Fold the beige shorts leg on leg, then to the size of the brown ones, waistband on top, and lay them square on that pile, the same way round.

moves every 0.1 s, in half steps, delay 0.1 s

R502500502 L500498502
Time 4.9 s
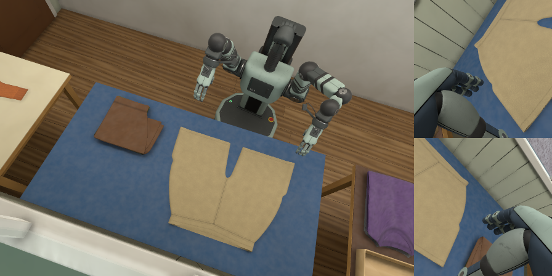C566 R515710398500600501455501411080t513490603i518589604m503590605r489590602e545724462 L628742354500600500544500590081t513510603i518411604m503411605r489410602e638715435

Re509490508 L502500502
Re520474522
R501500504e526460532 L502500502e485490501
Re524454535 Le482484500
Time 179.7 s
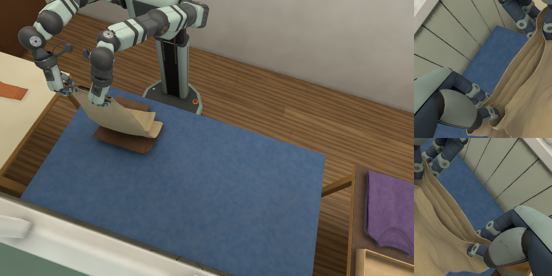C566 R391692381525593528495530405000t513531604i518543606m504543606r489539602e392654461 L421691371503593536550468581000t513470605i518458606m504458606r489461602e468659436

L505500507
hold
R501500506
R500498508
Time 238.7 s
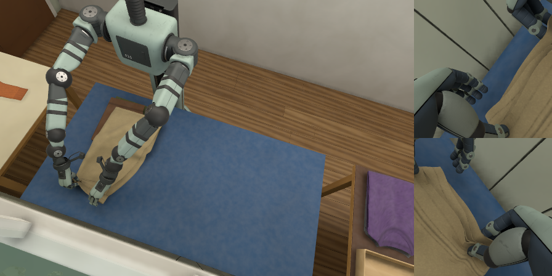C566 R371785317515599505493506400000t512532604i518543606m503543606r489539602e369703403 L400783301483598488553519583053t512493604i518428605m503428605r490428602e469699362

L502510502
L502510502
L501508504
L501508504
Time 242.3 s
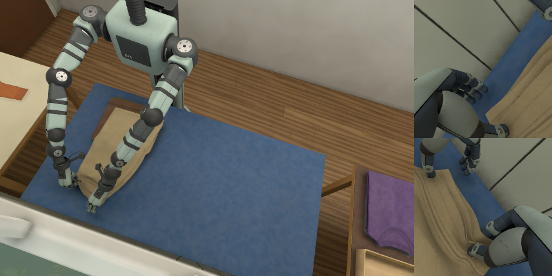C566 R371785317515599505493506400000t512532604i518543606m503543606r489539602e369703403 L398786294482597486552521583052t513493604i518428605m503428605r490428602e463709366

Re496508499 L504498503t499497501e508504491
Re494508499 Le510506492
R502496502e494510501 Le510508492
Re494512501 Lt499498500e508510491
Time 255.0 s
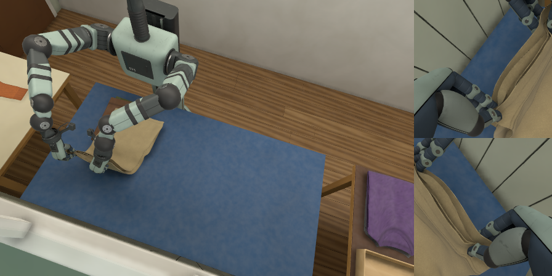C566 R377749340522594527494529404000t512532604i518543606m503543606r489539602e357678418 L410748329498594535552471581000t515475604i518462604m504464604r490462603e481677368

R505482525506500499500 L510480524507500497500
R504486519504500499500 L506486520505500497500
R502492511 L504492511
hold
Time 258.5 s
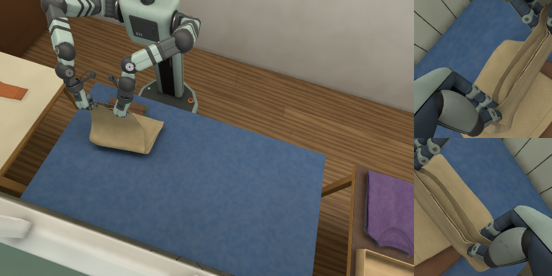C566 R389745397520592533503533406000t512532604i518543606m503543606r489539602e361676470 L424743390497592539543466583000t515474604i518462604m504464604r490462603e491675431

hold
hold
R504506513496500501500 L504506513496500501500
R504514521491500502500 L506516522491500502500
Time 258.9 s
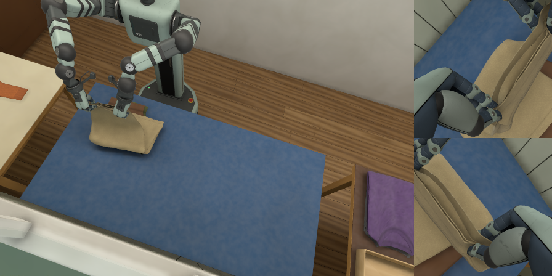C566 R389746397520592533503533406000t512532604i518543606m503543606r489539602e361676470 L424744389497592539543466584000t515474604i518462604m504464604r490462603e491675431

R507520528487500502500 L507522528487500502500
R507522528487500502500 L506522532487500504500
R506528530485500503500 L508526534485500503500
R508528532485498503500 L510530533485498503500
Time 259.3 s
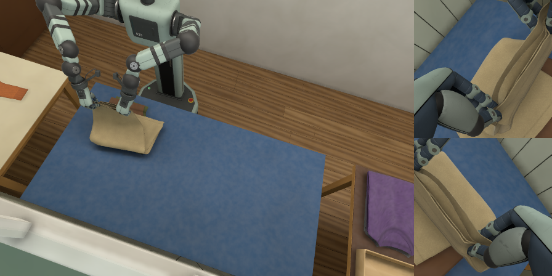C566 R390751402518595525503525403000t512532604i518543606m503543606r489539602e355676474 L425749395495595531544475586000t515474604i518462604m504464604r490462603e497675431

R508530534485498503500 L510534534485498503500
R508532534483500503500 L509534536483500503500
R509534536481500502500 L509536538483500505500
R509534536481500502500 L511534539483500505500
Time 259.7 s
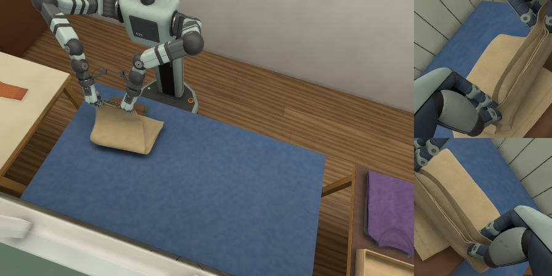C566 R392758409516598514503513401000t512532604i518543606m503543606r489539602e348678479 L427756401492598519544487589000t515474604i518462604m504464604r490462603e501676430

R507534536483500505500 L511536539483500505500
R508534534483500505500 L509536536483500505500
R510534533483500503500 L510536534483500503500i496522486
R510534533483498503500 L510534534483500503500
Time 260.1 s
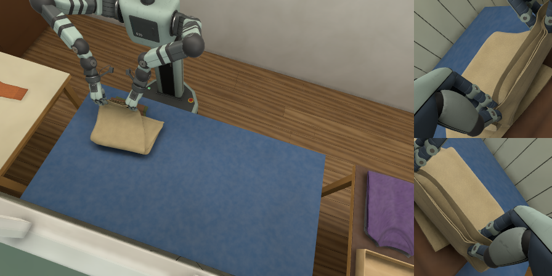C566 R393765415512599501502500400000t513532604i518543606m503543606r489539602e344681481 L429764408489599506544500590000t515474604i518462604m504464604r490462603e502678429

R508530532483498503500 L508532534483498503500e476520487
R506530530483500503500e484534499 L508532532483498503500t504462479e472520486
R507528526485500503500 L507530528485500503500
R506526524487500502500 L507526526487500504500
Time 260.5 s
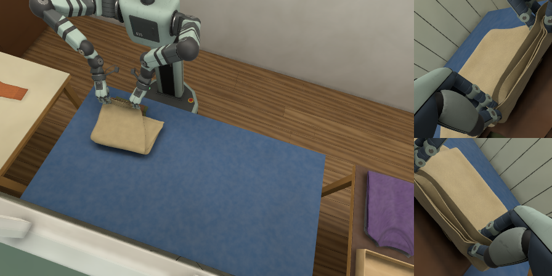C566 R395772421510599489503488401000t512532604i518543606m503543606r489539602e341686481 L430772415486599494544512589000t515474604i518462604m504463604r490462603e497681427

R506522522487500502500 L508524524487500502500
R504518519489500502500 L506520520489500502500
R504510513 L504512513
hold
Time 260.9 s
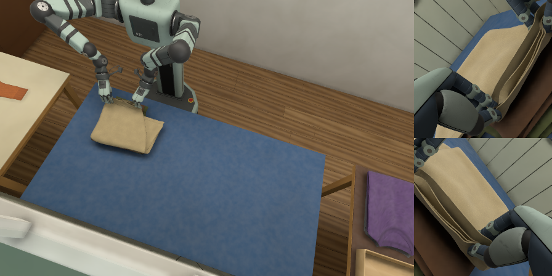C566 R396777424509598481503480402000t512532604i518543606m503543607r489539602e339692481 L431776418485598486544520588000t515474604i518462604m504463605r490462603e488684426

hold
hold
hold
R500500500
hold
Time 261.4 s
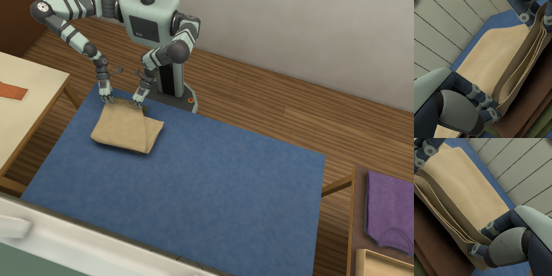C566 R396777425509598481503480402000t512532604i518543606m503543607r489539602e339692481 L431777418485598486544520588000t515474604i518462604m504463605r490462603e487684426

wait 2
R502498500
L500500500
R500498498 L500500498 B498500500
R499498494 L499500496 B496499501
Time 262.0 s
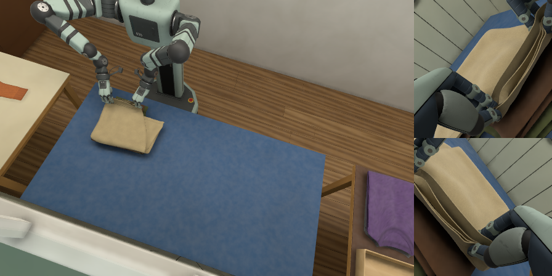C566 R396777424509598481503480402000t512532604i518543606m503543607r489539602e339692481 L431777418485598486544520588000t515474604i518462604m504463605r490462603e488685426

R500498492 L500498492 B494499501
R500498490 L498498489 B493499501
R499498485 L497498485 B491499502
R498498481 L498498481 B489498502
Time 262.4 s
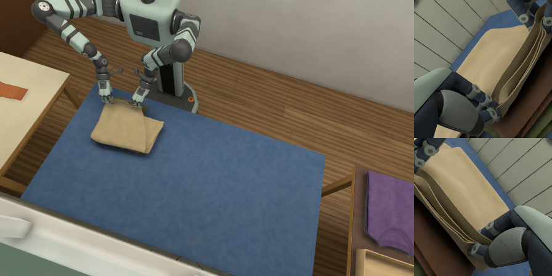C566 R396777424509598481504480402000t512532604i518543606m503543607r489539602e339692482 L431777418485598486543520588000t515474604i518462604m504463605r490462603e490685428

R496498481 L496498481 B488498502
R496498479500502500500 L494498478 B487498502
R494498476 L495500475498502500500 B486498503
R495498475 L495500473 B486497503
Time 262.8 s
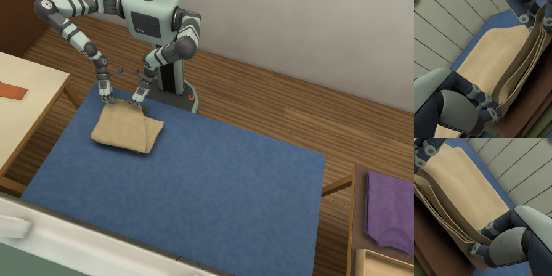C566 R396777424509598481503481402000t512532604i518543606m503543607r489539602e341692485 L431777418485598486543520588000t515474604i518462604m504463605r490462603e494686433

R495498473 L495498473 B485497503
R493498472498502500500 L493498472 B484497503
R493498472 L494498470 B483498503
R495498473 L494498470500502502500 B484498503
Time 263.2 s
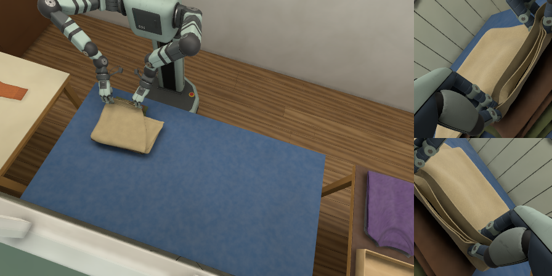C566 R396777424509598481503480402000t512532604i518543606m503543607r489539602e343693490 L431777418485598485543520588000t515474604i518462604m504463605r490462603e498687440

R496498471e506510491 L494500470e515514495 B484497503
R496498471e506510491 L496500471e509514496 B484497503
R491500472500502500500e508506489 L494498470e505510497 B484497503
R493498474e511506488 L493498472500502500500 B485498502
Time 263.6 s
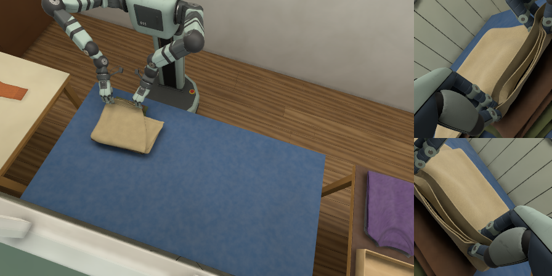C566 R396777424509598481504480402000t512532604i518543606m503543607r489539602e346694494 L432777418484598485543520588000t515474604i518462604m504463605r490462603e502689446

R496496477e508506489 L495498475 B486498502
R496498477 L497498475 B486498502
R496498479 L496498479 B487498503
R496500481500502500500 L496498481 B489498502
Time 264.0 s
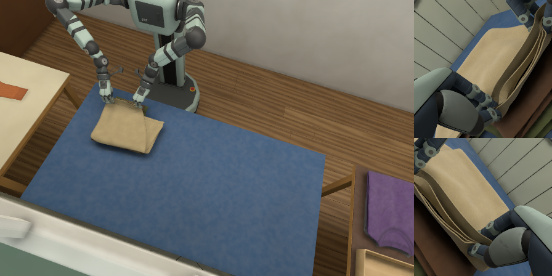C566 R397777424509598480504480402000t512532604i518543606m503543607r489539602e348695498 L432777418484598486543520588000t515474604i518462604m504463605r490462603e504690452

R497498485 L497498483 B491498502
R496498487 L497500485 B492498501
R498500489 L498500489 B493499501
R499498494 L499500494 B495500501
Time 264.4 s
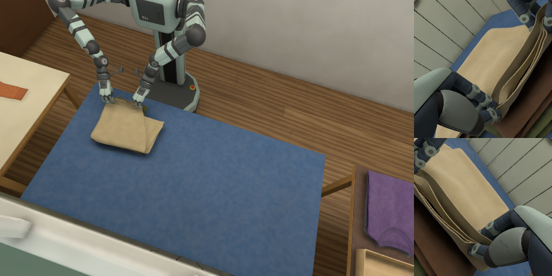C566 R396777424509598481504480402000t512532604i518543606m503543607r489539602e350695500 L432777418484598485543520588000t515474604i518462604m504463605r490462603e504690457

R500498498 B497500501
R500498498
L500500500
hold
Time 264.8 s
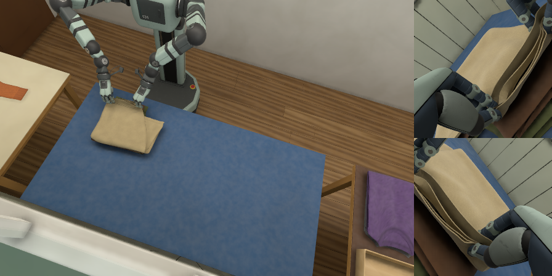C566 R397777424509598481504480402000t512532604i518543606m503543607r489539602e351695501 L432777419484598485542520588000t515474604i518462604m504463605r490462603e504691458

hold
hold
R502498502498500502500 L502498502498500502500
R501500504491500502500 L501500504491500502500
R502502509487500502500 L503502507487500502500
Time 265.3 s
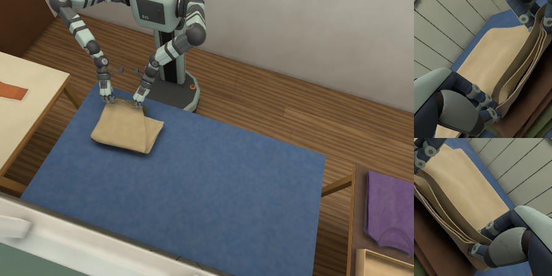C566 R397777424508598480504480402000t512532604i518543606m503543607r489539602e351695501 L432777419484598485542521588000t515474604i518462604m504463605r490462603e505691458

R502502511483500503500 L502504511483502503500
R500502510481500504500 L502504511481502504500
R502504511481502504500i496473484 L502504511481500504500
R502504511479502504500 L502504511479500504500
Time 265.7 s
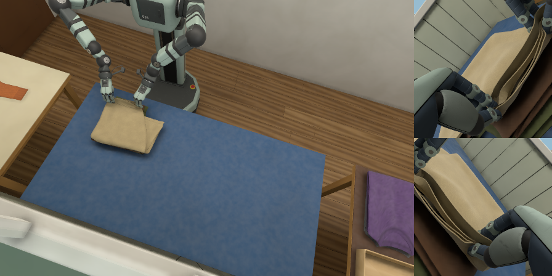C566 R397778425506595469505469405000t512532604i518543606m503543607r489539602e349697502 L432777420482595474543532585000t515474604i518462604m504463605r490462603e505692458

R502504513477502504500 L502506511479502504500
R502504513477500504500 L502506511479502504500
R502504511479500504500 L504506511478500506500
R504504511479500504500 L502506511478500506500
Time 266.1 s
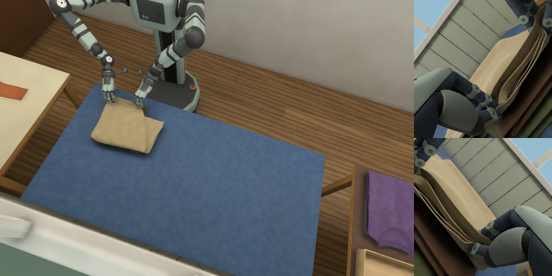C566 R397778427503589454505454411000t512532604i518543606m503543607r489539602e348701502 L432778421479589460542545578000t515474604i518462604m504463605r490462603e503694457

R502506511481502504500 L502506511479502504500
R500504508481502504500 L502504509481502502500
R500504508483500503500e521522478 L502504509485500503500
R500502508487500502500e515522485 L503502507489500502500
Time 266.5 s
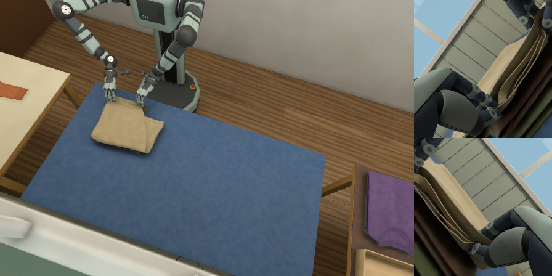C566 R397779428499582442506442419000t512532604i518543606m503543607r489539602e351705499 L433779422475581447541558570000t515473604i518461604m503463605r490462603e493693458

L501500504494500501500
R500500502498500502500 L500500502
hold
R502500502
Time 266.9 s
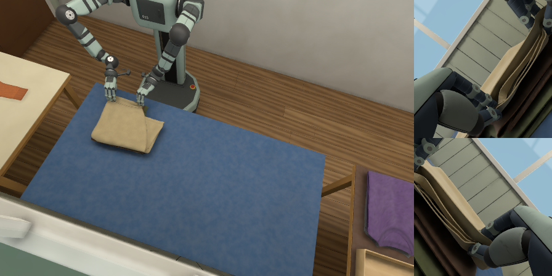C566 R397779429498578438507438422000t512532604i518543606m503543607r489539602e353707497 L433779423475578443540562567000t515473604i518461604m503463605r490462603e487693459

hold
R501500504 L502500502
R501500506 L503500507
R502500511 L502500509
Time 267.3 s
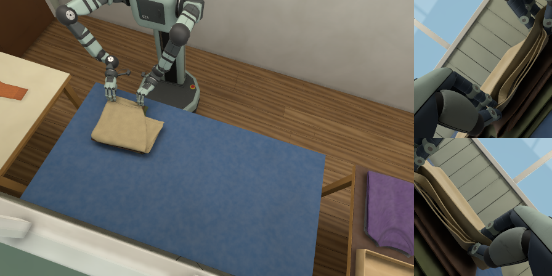C566 R397779429498578438507438422000t512532604i518543606m503543607r489539602e353708496 L433779423475578443540562567000t515473604i518461604m503462605r490462603e487693459

R502498511 L502500509
R502498509 L503500507
hold
hold
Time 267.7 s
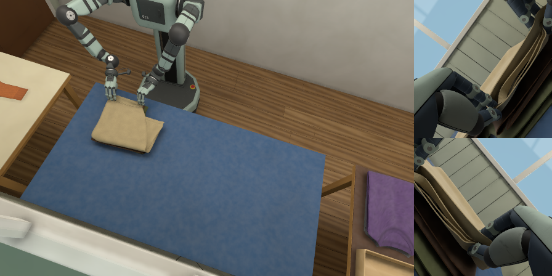C566 R397779430498578438507438422000t512532604i518543606m503543607r489539602e353708496 L433779424475578443540562567000t515473604i518461604m503462605r490462603e486692459

R502498502 L502498502
R502496502t505533481i497478488m501489493r500502501 L501496504t502468484i497518490m501507495r499497500
R501494504t502514493i499495496m500502497r499510501 L502494502t500484494i499501498m500494499r499491501
R501494504t500493500i500512500m500511498r499517500 L502494502t498502500i500485501m500484500r499483500
R501494504t500487500i499513499m500511498r500514500 L502494502t498508501i500482501m500481500r499483500
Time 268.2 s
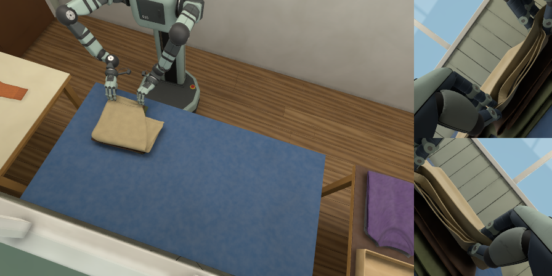C566 R398779430498578438507438422000t512532604i518545606m503545606r489542603e353707496 L433779424475578443540562567000t515473604i518460605m503461605r489459603e487692459

R501494504t500485501i499514499m501513499r501507499 Lt497511502i500482500m501483500r501488499
Rt500490501i499508500m500508501r501506500 L502496502t498508501i500489500m500491500
R501496504t500497500i500503500m500504501 L501496504t499502500i500497500m500497500
R502498511502502500500 L502496509502500500500r500499500
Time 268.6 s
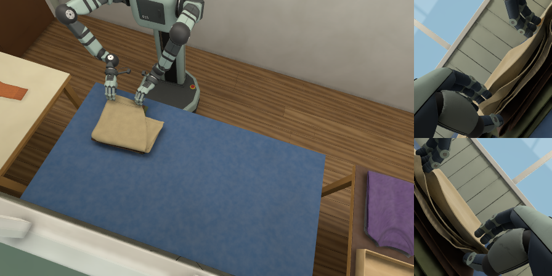C566 R397778430498578438507438422027t512519604i517559605m504559605r489555602e353707497 L433778425475578443540562567027t512480605i518441605m504441605r489442602e487692459

R505498517504502499500m500499500 L504498513504500501500
R506498522506500499500t500501500i500499500 L504498519506500499500
R507498526508500500500 L506498524509500498500
R508498532511500498500 L510498524511500498500
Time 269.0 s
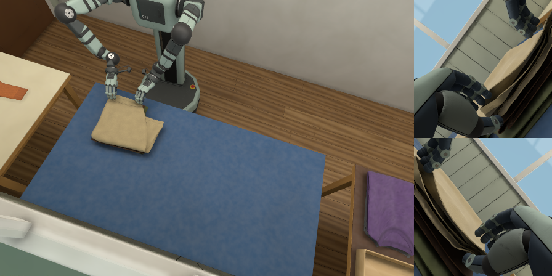C566 R398778433498580440506440420027t512519604i517559605m503559605r489559602e352705497 L433778427475580445541560569027t512480604i518441605m503441605r489441602e490691459

R512496535513500496500 L509498526513500498500e561522492
R509496536515500497500 L506496530517502497500
R509496536517500497500 L504496531519502498500
R509496536519500496500 L499494535519502498500
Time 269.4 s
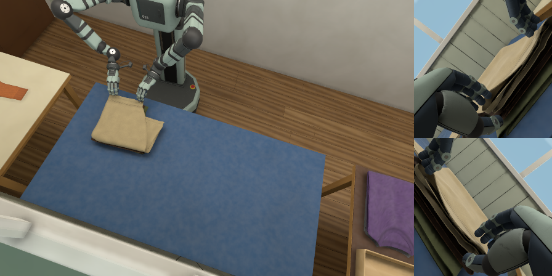C566 R400778440500585447505448415026t512520604i517559605m503559605r489559602e349702501 L435778433476585454542552574027t512480604i518441605m503441605r489441602e504696457

R510492533519498496500 L504490529517500497500
R509490528519498496500 L506486522517500495500e553588508
R504488523519500498500e491488513 L509482514515500495500e531572508
R499490514 L509486504509498496500e511542504
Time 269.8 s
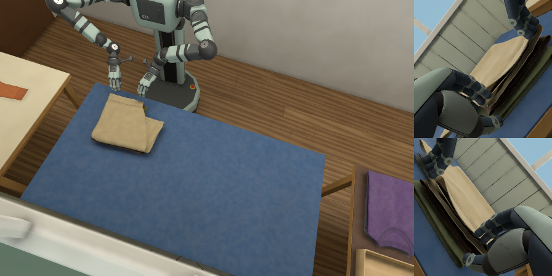C566 R403776447504591459504459409026t512520604i517559605m503559605r489559602e343700507 L436777439478592466544540581027t512480604i518441605m503441605r489441602e520713457

R496496507 Le500514500
L500498502500500500500
hold
hold
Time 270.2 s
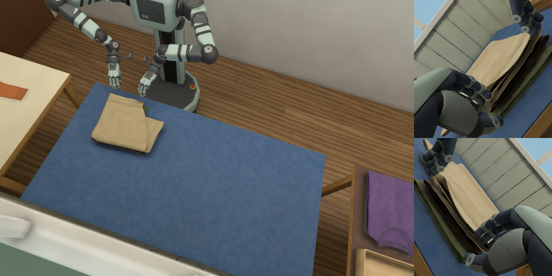C566 R402775448504593464503464407026t512520604i517559605m503559605r489559602e343699508 L437776440480593470544536583027t512480604i518441605m503441605r489441602e522719458

R493494503502496500500 L504486499502506498500
R487488506504492501500 L509474496507510495500
R482486507504490501500 L511466496507512493500
R480484506502490500500 L511464494509514494500
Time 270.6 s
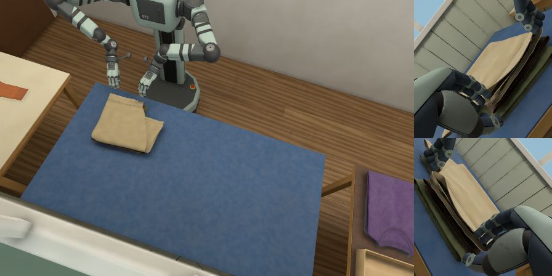C566 R401774449505594465506465406026t512520604i517559605m503559605r489559602e341698511 L438773439480594473547533582027t512480604i518441605m503441605r489441602e524716458

R478484506502488500500 L512464490510514492500
R477482504504486501500 L514462489512516492500
R475482501504486501500 L515460487512516492500e526478513
R475482501504486501500 L517458485512518492500
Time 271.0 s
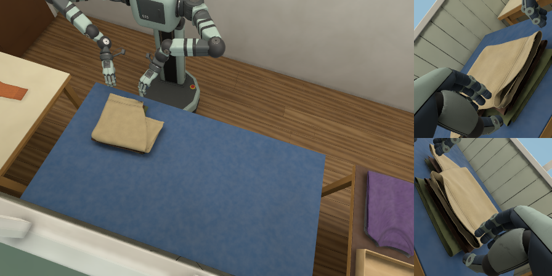C566 R397771450508594468514467407026t512520604i517559605m503559605r489559602e336696519 L441766437483597482557524578027t512480604i518441605m503441605r489441602e529709460

R474482499504484501500 L518458483512518490500
R472482497506484501500 L516458481514518491500
R473482495506484499500 L516458479514520491500
R473482493504484499500 L518460479514520491500
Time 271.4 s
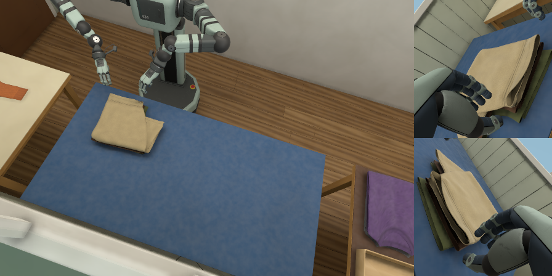C566 R391768449510596472525471408026t512520604i517559605m503559605r489559602e332695527 L444757433488599493568513572027t512480604i518441605m503441605r489441602e533703463

R473484491504484501500 L519460477514520491500
R474486489506484501500 L517462475514520491500
R474486485506484501500 L518464473514520491500
R474488485504484501500 L518466473514520491500
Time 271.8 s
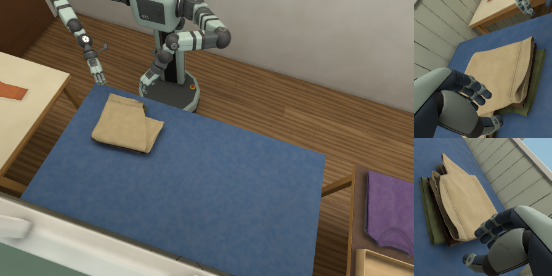C566 R385764447514596477536474410026t512520604i517559605m503559605r489559602e331694531 L448749428495600505579501561027t512480604i518441605m503441605r489441602e533698464

R477490483504484501500 L516468472512518490500
R477490483504484501500 L515470474512518490500
R479490482504486501500 L515472474512516490500
R480490480504486501500 L513474474512516492500
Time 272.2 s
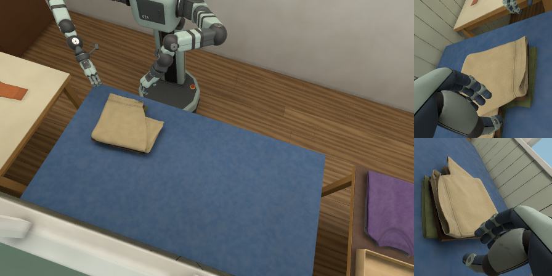C566 R380762444516597482547477415026t512520604i517559605m503559605r489559602e331692531 L451742423503599515586490549027t512480604i518441605m503441605r489441602e527692462

R483492480504488501500 L513478476510516492500
R483494480504488501500 L512482478510514492500e441464499
R485496483504490501500 L512484480509512494500e440462503
R489494486502492500500 L512484482507510495500
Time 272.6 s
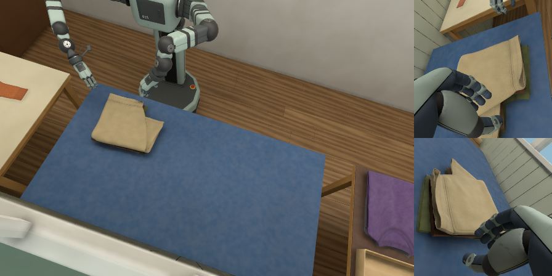C566 R375761439517598487554480419026t512520604i517559605m503559605r489559602e333691527 L454738417511597522591481538027t512480604i518441605m503441605r489441602e516685462

R495496493500494500500 L508488489503506496500
hold
R502498502500500500500
L504500503500500500500
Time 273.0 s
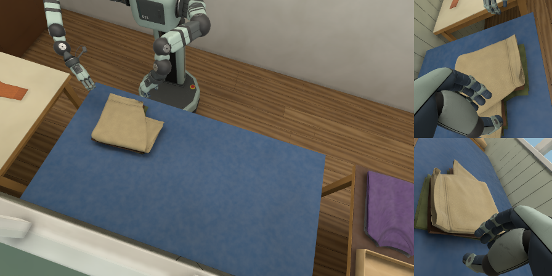C566 R374761437518598489558480421026t512520604i517559605m503559605r489559602e334691525 L455735414515596524592478533027t512480604i518441605m503441605r489441602e509681462

L502500502
hold
hold
hold
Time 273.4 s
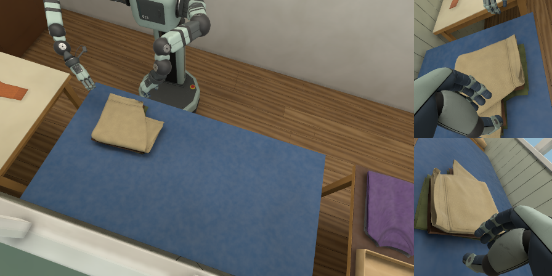C566 R374761437518598489558481421026t512520604i517559605m503559605r489559602e334691525 L455735414515596524592478533027t512480604i518441605m503441605r489441602e509681462

hold
L504500503
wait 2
L501500504
hold
R502504502498500500500t500503500i500497500m500496500r500496500
R502516502497498495500t500504500i500496500m500495500r500494500
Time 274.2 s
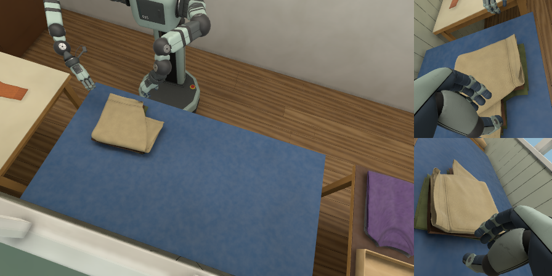C566 R374761437518598489558480421026t512520604i517559605m503559605r489559602e334691525 L455735414515596524592478533027t512480604i518441605m503441605r489441602e509681462

R504528501493496493500t500504500i500495500m500495500
R504534499491494492500t500504500i500495500m500495500r500494500
R506534499492494490500t500503500i500495500m500495500r500494500
R508534502492494490500t500503500i500495500m500495500r500495500
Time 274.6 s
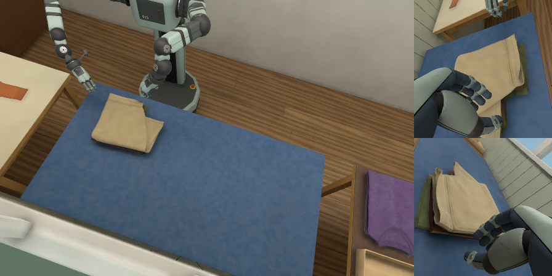C566 R374766437522596485559475423016t513524604i517554605m503553605r489553603e333695524 L455735414515596524592478533027t512480604i518441605m503441605r489441602e509681462

R508536502490494490500t500504500i500495500m500495500e496544491
R508536500488492487500t500504500i500496500e495550493
R509536498488492487500t500504500e500546488
R511534498488494487500t500502499i500498499m500498499
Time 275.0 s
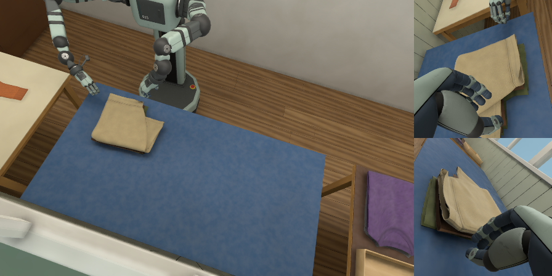C566 R376773437529594481560466428008t513528604i517548605m503548606r489548603e332704523 L455735414515596524592478533027t512480604i518441605m503441605r489441602e509681462

R513534498490494488500t501512496i500492497m500496498
R513530498490492488500t500502500i501500500m500501500
R513526498488492487500t500505499i500498500m500499500
R515522499488494487500t501505498i499497499m500499500
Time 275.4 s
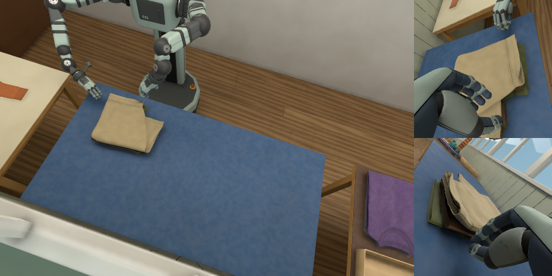C566 R378781435540588475561454435000t513535603i518544604m503545604r489548603e333712521 L455735414515596524592478533027t512480604i518441605m503441605r489441602e509681462

R515520499490494490500t502513494i499492496m500496498
R513518498492494490500t500497502i500502501m500502501
R510514500491494492500m500503501
R510512500493496493500t500495502i500502501
